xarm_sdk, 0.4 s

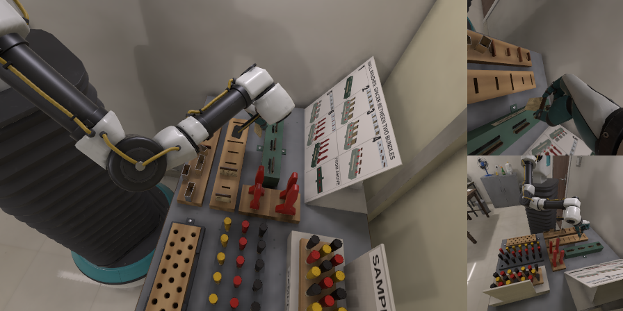R 471 -389 120, 36 -8 -93, 22 97 1, 17, tips 15 25 124, 16 69 125, 7 45 63, -11 43 56, -22 42 51. Base. Camera 14 -706 704, 43 39 -81, 70 -71 3
arm.set_servo_cartesian([471.0, -389.1, 119.6, 179.6, 21.9, 166.9])
arm.set_gripper_position(149)
arm.move_thumb(15.2, 25.3, 124.3)
arm.move_index(15.8, 69.2, 125.4)
arm.move_middle(6.5, 45.1, 63.0)
arm.move_ring(-10.5, 42.5, 55.9)
arm.move_little(-22.0, 41.7, 51.1)
base.move(0.0, 0.0, 0.0)

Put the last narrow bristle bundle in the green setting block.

arm.set_servo_cartesian([523.9, -391.6, 118.1, 180.2, 22.2, 147.3])
arm.set_gripper_position(11)
arm.move_thumb(17.1, 46.9, 118.0)
arm.move_index(18.4, 47.3, 118.4)
arm.move_middle(6.5, 44.3, 62.6)
arm.move_ring(-10.7, 42.8, 55.5)
arm.move_little(-21.2, 40.8, 52.0)
